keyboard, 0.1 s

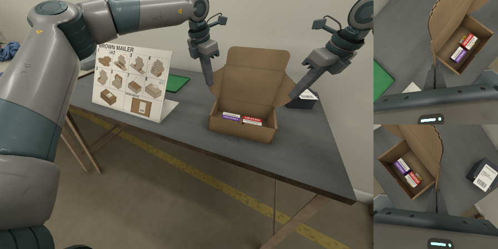R 382 270 499, -12 95 29, 92 0 38, 2. L 93 271 606, 28 95 14, 44 0 -90, 2. Base. Head 20 39. Camera 437, 0 63 77, 100 0 0

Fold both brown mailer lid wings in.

R> a9 f2 s3 i1 e7 x2 L> d5 f2 s8 i1 q7 l1 x2
